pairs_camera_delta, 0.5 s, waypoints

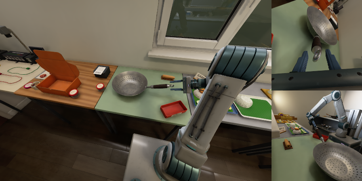R 268 -35 671, -86 4 50, -12 -98 -13, 44. Base. Camera 635, 0 -66 -75

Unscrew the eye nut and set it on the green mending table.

position x=+0 y=+0 z=+0 rotation rx=-3.2 ry=-0.1 rz=+1.8 grip=-34 | base forward=+0 left=+0 turn_left=+0.0
